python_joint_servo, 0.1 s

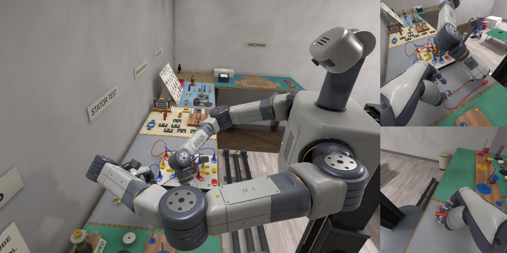R joints 67 14 -93 82 114 -65 -33, 368 78 53, -51 -13 -85, -18 98 -5, 0, tips 15 35 124, 16 57 126, 7 44 68, -10 40 61, -21 40 55. L joints 81 28 -90 55 132 -88 -56, 554 135 157, -50 0 -87, 0 100 0, 9, tips 16 -30 124, 15 -64 125, 7 -43 74, -10 -41 66, -21 -39 60. Torso joints 718. Base. Camera 300 658 744, 21 -85 -48, -97 -25 3
right.servo_j([1.167, 0.237, -1.625, 1.423, 1.990, -1.136, -0.572])
right.gripper.move(0.000)
right.move_thumb(0.015, 0.035, 0.124)
right.move_index(0.016, 0.057, 0.126)
right.move_middle(0.007, 0.044, 0.068)
right.move_ring(-0.010, 0.040, 0.061)
right.move_little(-0.021, 0.040, 0.055)
left.servo_j([1.405, 0.491, -1.575, 0.966, 2.298, -1.543, -0.985])
left.gripper.move(0.009)
left.move_thumb(0.016, -0.030, 0.124)
left.move_index(0.015, -0.064, 0.125)
left.move_middle(0.007, -0.043, 0.074)
left.move_ring(-0.010, -0.041, 0.066)
left.move_little(-0.021, -0.039, 0.060)
torso.move(0.718)
base.move(0.000, 0.000, 0.000)

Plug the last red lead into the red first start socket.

right.servo_j([1.366, 0.300, -1.679, 1.678, 1.816, -0.993, -0.271])
right.move_thumb(0.017, 0.042, 0.122)
right.move_index(0.017, 0.048, 0.123)
right.move_middle(0.007, 0.044, 0.066)
right.move_ring(-0.010, 0.041, 0.058)
right.move_little(-0.021, 0.041, 0.053)
left.servo_j([1.405, 0.491, -1.575, 0.965, 2.298, -1.543, -0.986])
left.move_thumb(0.015, -0.030, 0.124)
left.move_middle(0.007, -0.043, 0.075)
